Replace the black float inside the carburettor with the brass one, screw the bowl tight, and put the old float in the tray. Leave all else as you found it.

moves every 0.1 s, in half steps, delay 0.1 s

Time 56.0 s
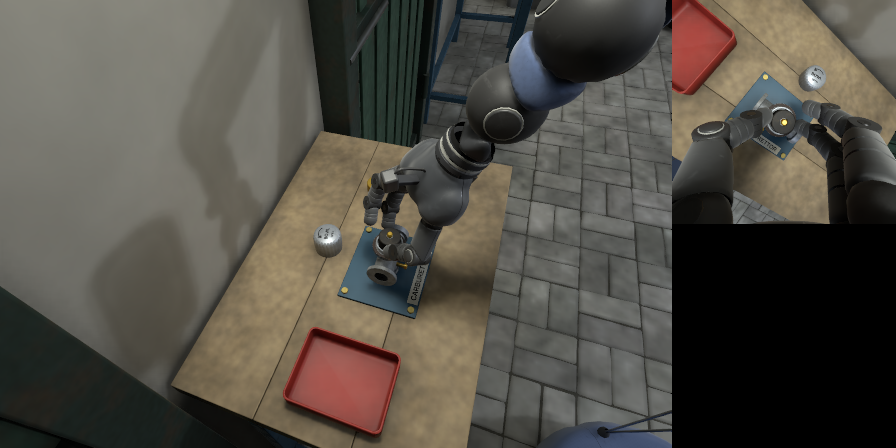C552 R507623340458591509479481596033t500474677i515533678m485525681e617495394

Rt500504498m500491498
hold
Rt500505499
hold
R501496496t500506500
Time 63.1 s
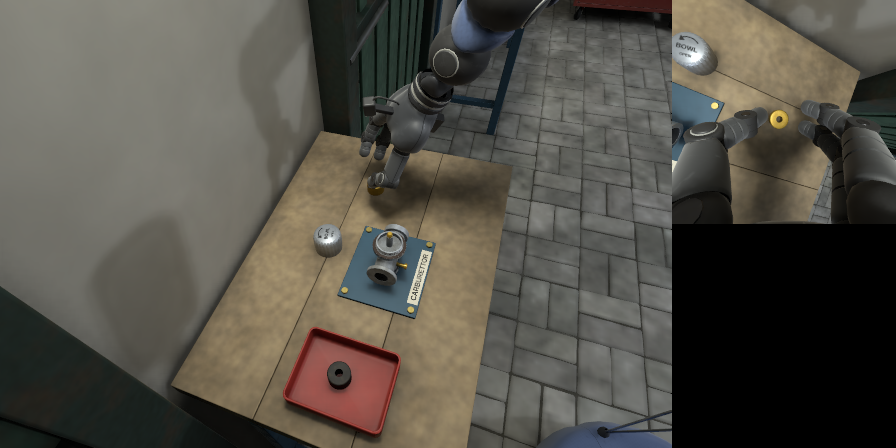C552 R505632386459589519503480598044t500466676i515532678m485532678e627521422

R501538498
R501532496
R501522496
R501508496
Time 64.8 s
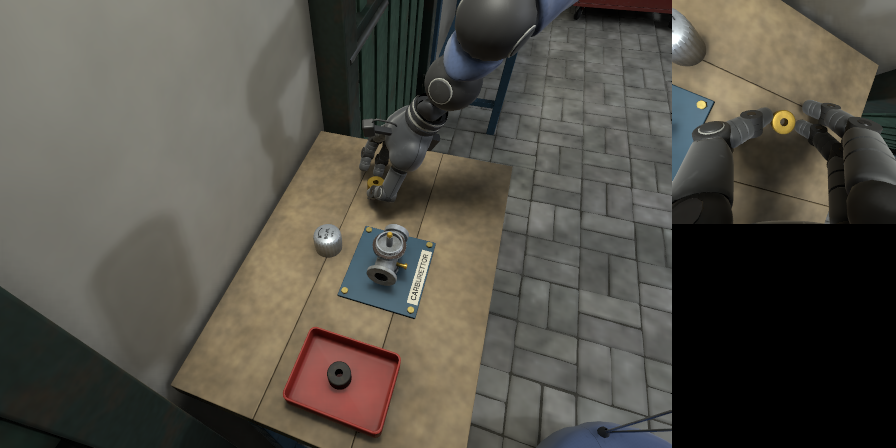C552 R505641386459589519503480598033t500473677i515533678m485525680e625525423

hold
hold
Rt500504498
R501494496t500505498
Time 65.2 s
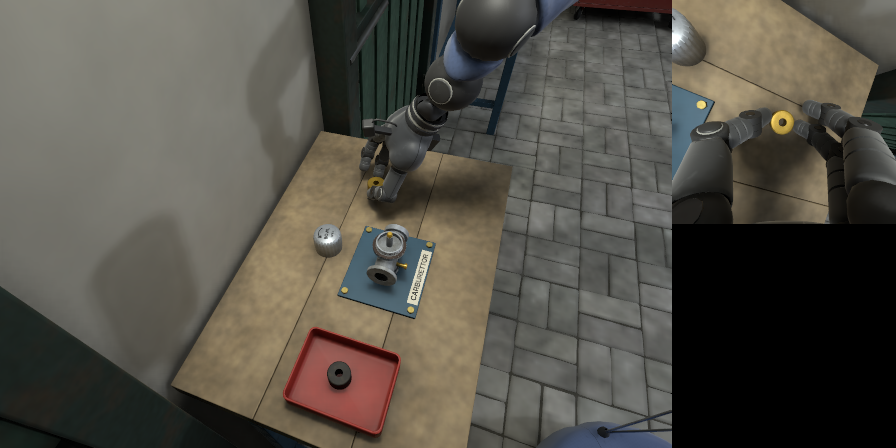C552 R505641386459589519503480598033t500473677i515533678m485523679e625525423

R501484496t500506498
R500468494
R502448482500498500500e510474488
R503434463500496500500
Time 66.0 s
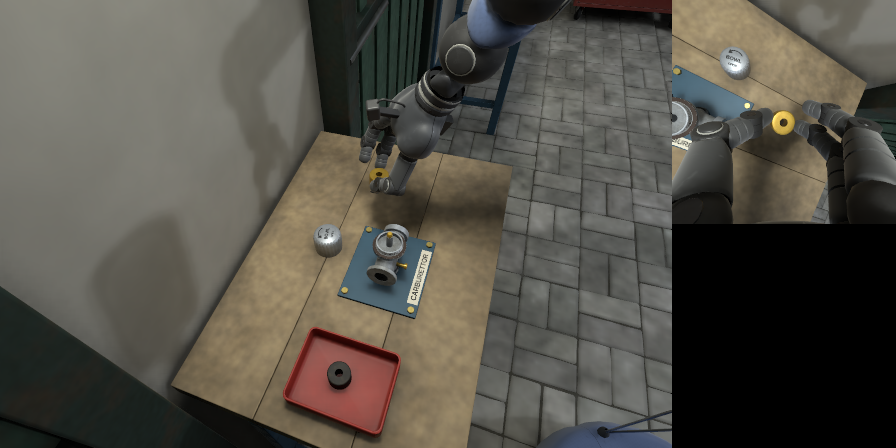C552 R505621369458589516494480598032t500474676i515533678m485524680e626513416

R505452407498486499500e486462464
R506456401500486500500e481468467
R506466403500486500500e478478470
R503478411500486500500e475484473
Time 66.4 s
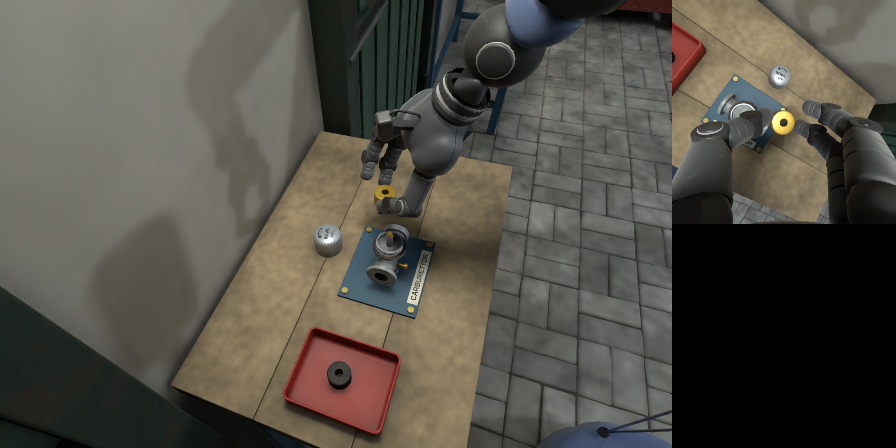C552 R506612349456589512485480597032t500474676i515533678m485524680e622505407

R504498434498490499500e478494483
R502510461498494499500e485504495
R501510484e492510504
hold
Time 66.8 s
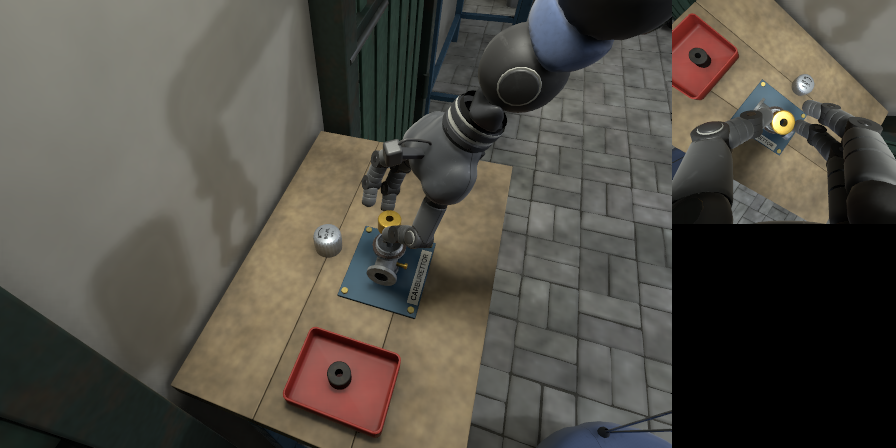C552 R507613340456589509480480596032t500474676i515533678m485524680e618504404

hold
R503504497
R502512494
R501516496
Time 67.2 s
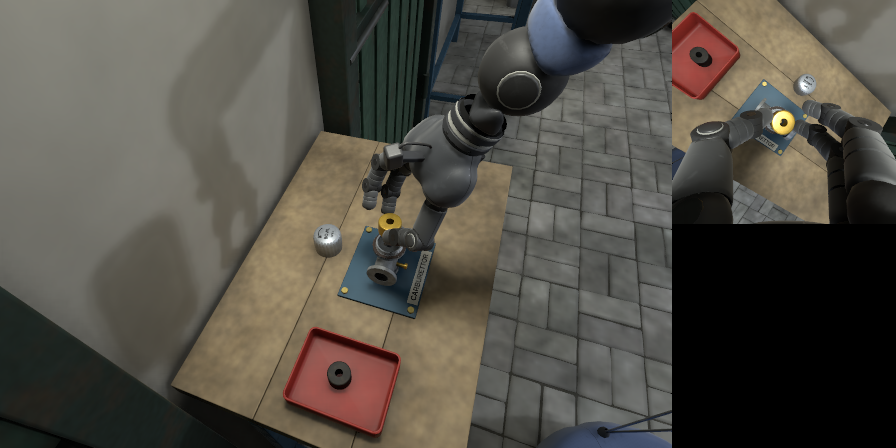C552 R507615339456589509479481596032t500474676i515533678m485524680e617504404

R501516496
R503516497
R501518496
R501518498
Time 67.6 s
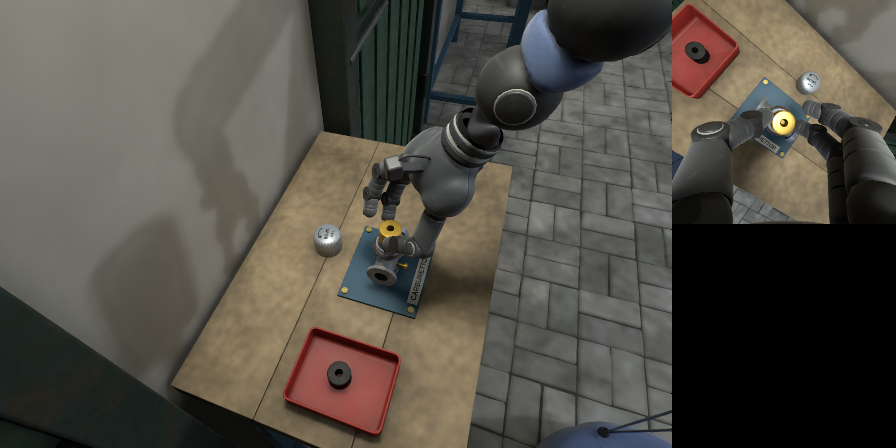C552 R507619339456589509479481596032t500475676i515533678m485525680e616506405

R501516498
R501514496
R501512496
R501506498
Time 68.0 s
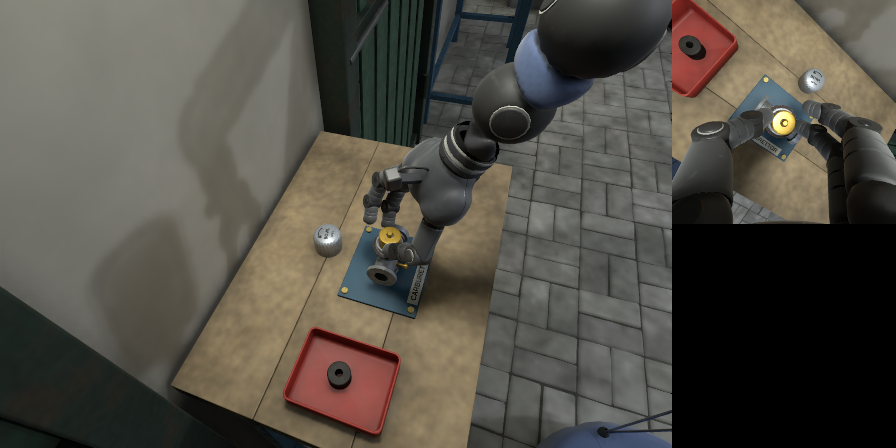C552 R507623339456589509479481596032t500475676i515533678m485525680e614508405

hold
hold
R501498496t500499501m500496499
R501498496502498501500t500500501m500498500
Rt500499500i500501500m500501500
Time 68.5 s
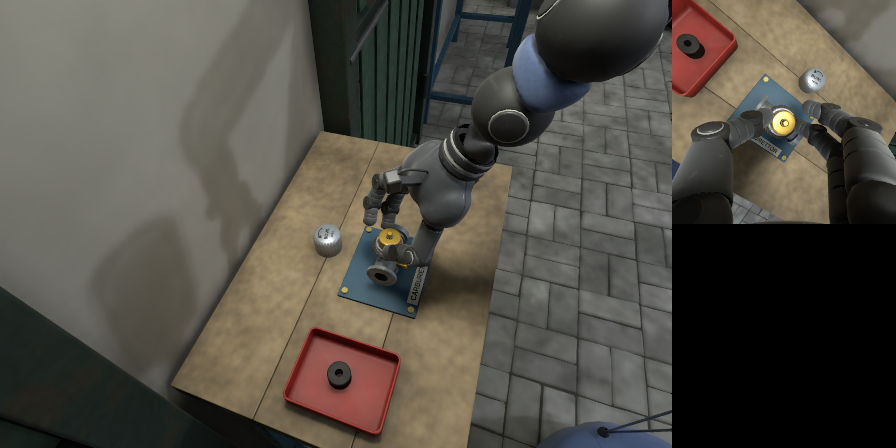C552 R507623339456589509479481596033t500474676i515533678m485525680e614508406

R501496496500500500500t500499499i500503500m500502500
R501486498t500497499i500504500m500504500
R501472498t500496500i500505500m500504500
R501462498t500487501i500511500m500515499e516484497
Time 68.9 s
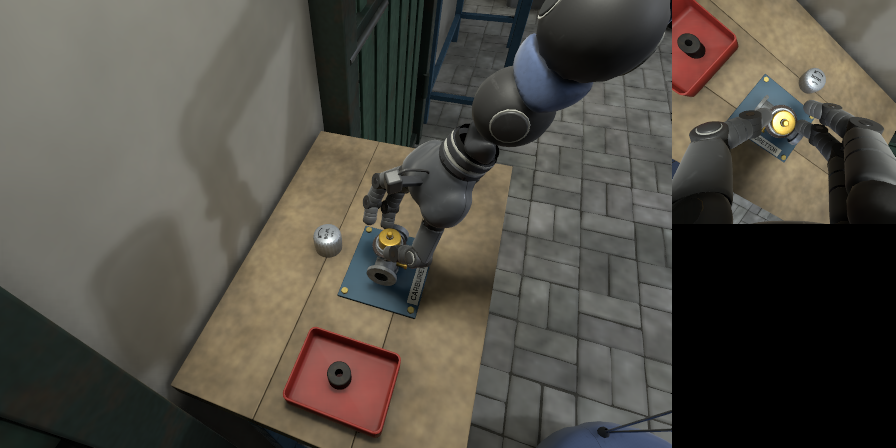C552 R507621339456589509479480596038t500472676i515536678m485528680e615508406

R496458499501498498500t500486501m500514499
R481466507502494488500i500505500m500511498
R463480518502488480500i500499500m500504499
R447498527500482473500i500497500
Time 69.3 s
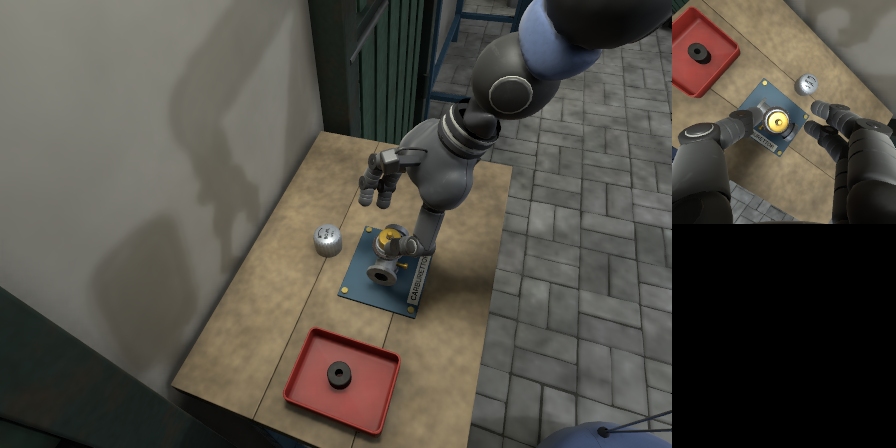C552 R504614341461592508475481595062t500458677i515545678m485541679e614505403

R442512532502478469500
R439524533500478466500e424512455
R440532531500478466500
R442542530499478470500
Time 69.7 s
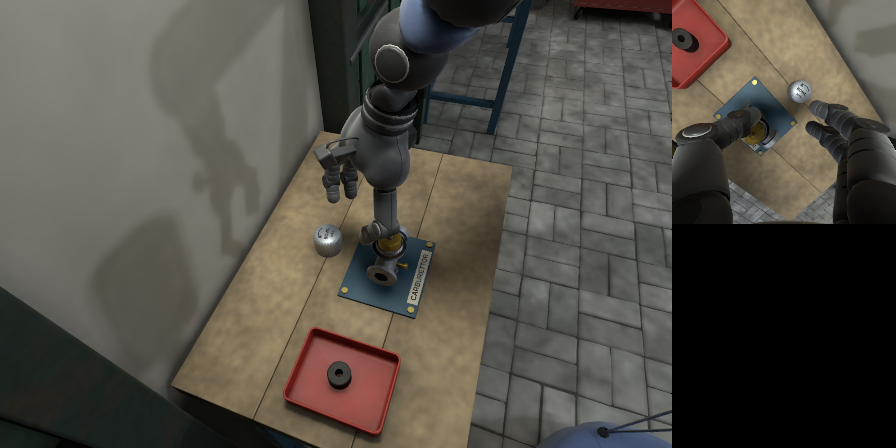C552 R492618348483599502456490589062t500457677i515542678m485542678e599507394

R450548526498480474500
R467542519499486483500
R483530507501492492500
R497512501
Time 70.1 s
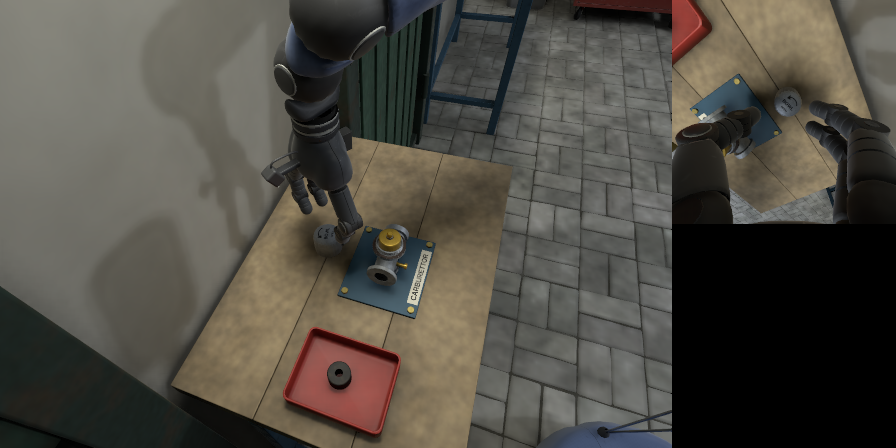C552 R483628353500600499444500583062t500457677i515542678m485542678e586512386

hold
hold
hold
R499512497
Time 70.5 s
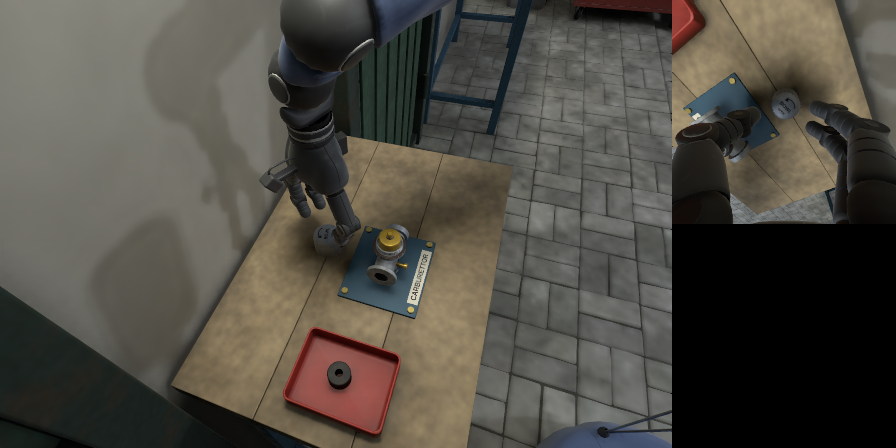C552 R483629353500600500443500582062t500457677i515542678m485542678e586513386

R499526497
R499540497
R501544498
R501536496
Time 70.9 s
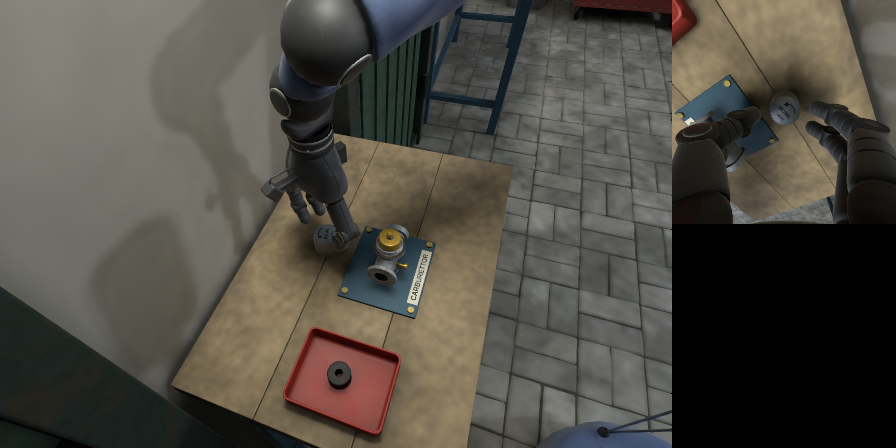C552 R482636353500600500443500582062t500457677i515542678m485542678e583517387

R501526496
hold
R503500499
hold
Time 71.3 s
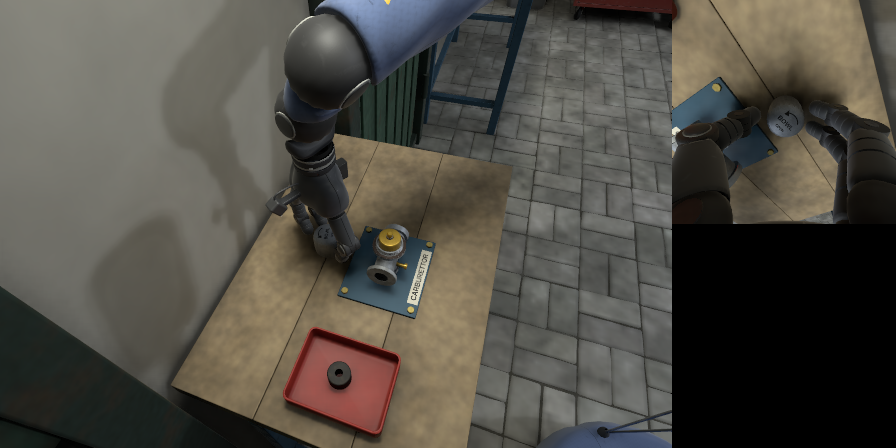C552 R482641353500600500444500583062t500457677i515542678m485542678e582519388

hold
Rt500504500i500495500m500495500
Rt500512500i500488500m500488500
Rt500512500i500488500m500488500
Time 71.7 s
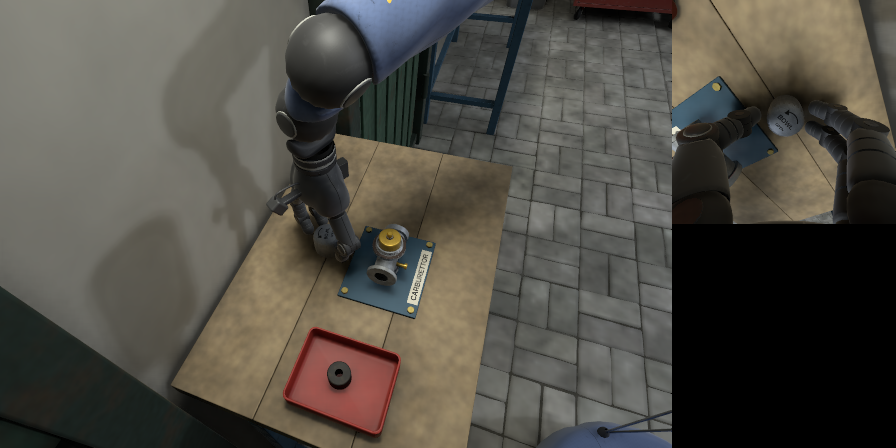C552 R483641353500600500444500583054t500461677i515538678m485538678e582519388

Rt500507500i500493500m500493500
Rt500506498i500495498m500495498
Rt500515495i500489497m500488496
Rt500524491i500482494m500481494
Rt500524491i500482495m500481494
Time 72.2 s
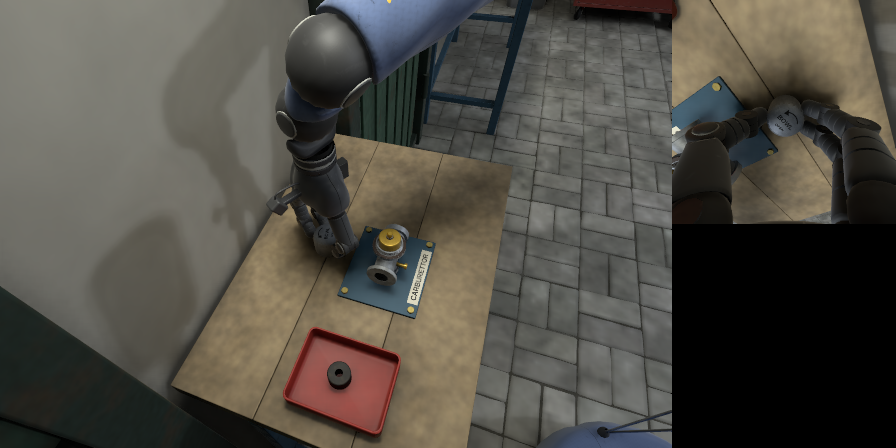C552 R483641353500600500444500583040t500469676i515531678m485531678e582519388

Rt500524491i500481494m500480494
R501494498i500481495
R501484498
R501468496
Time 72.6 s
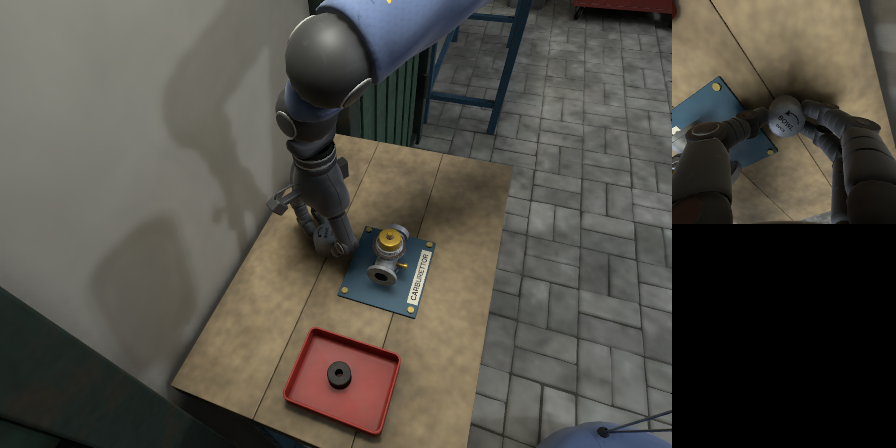C552 R483641354500600500444500583039t500470676i515530678m485531678e583519388

R509442492500502500500
R519420487500504500500
R534412479500508500500
R549416472501512498500
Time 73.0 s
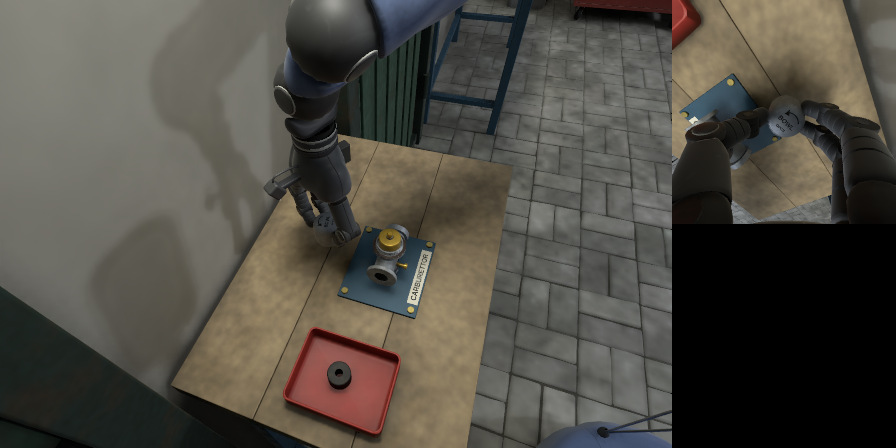C552 R485628352499600500445500584039t500470676i515530678m485531678e589511387

R562426463501514498500e544458501
R570436459501516498500e546462506
R572454458500518500500e544476514
R570472459501516498500
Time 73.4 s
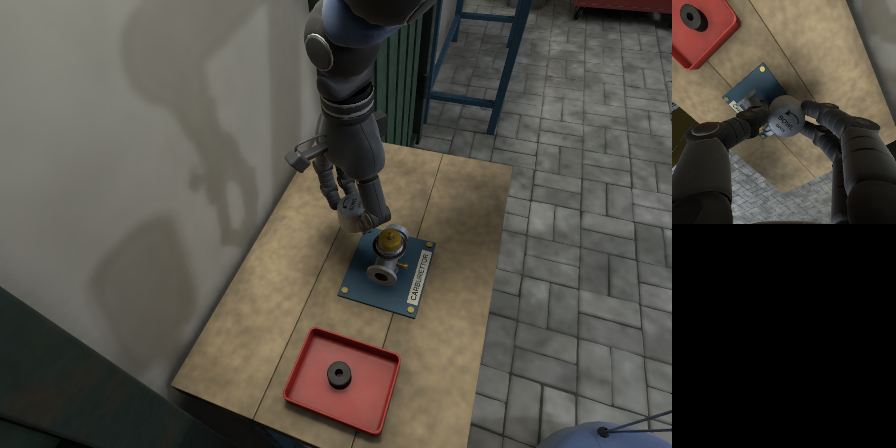C552 R499613345499600500455500589039t500470676i515530678m485531678e600502389

R551496470501512498500
R527512481
R509514490499502497500
hold
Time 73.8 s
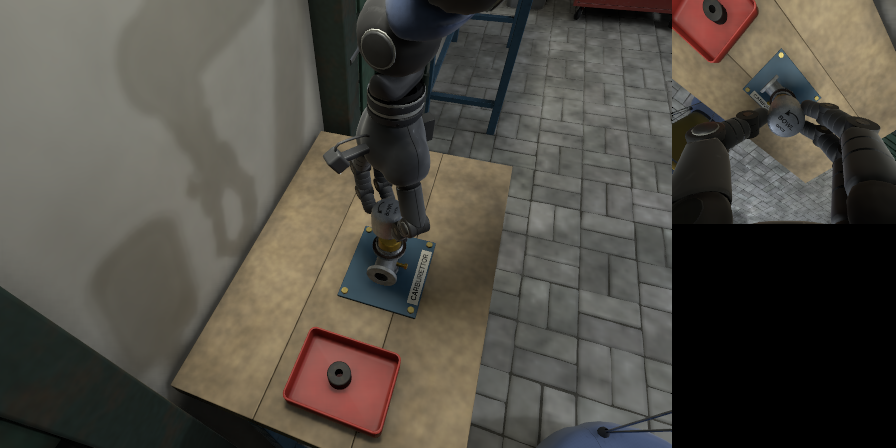C552 R508613340500600501462499592039t500470676i515530678m485531678e603502391

hold
hold
hold
R502508494
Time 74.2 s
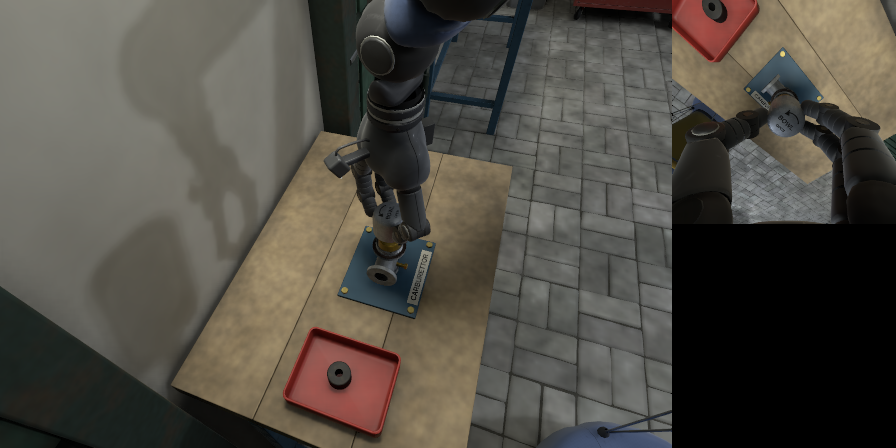C552 R508613340500600500462500592039t500470676i515530678m485531678e603502391

R502518492
R502524494
R501524498
R501522498
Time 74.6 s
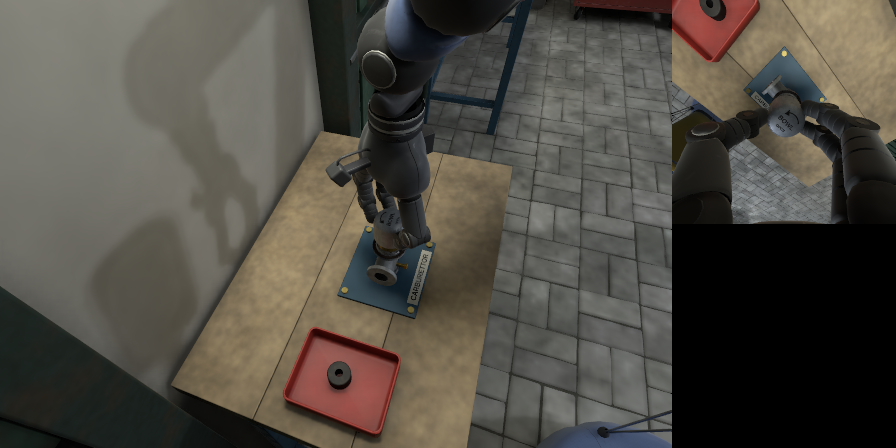C552 R508617339500600500462500592039t500470676i515530678m485531678e601505393

R501518496
R501514496
R501510498
R501506498
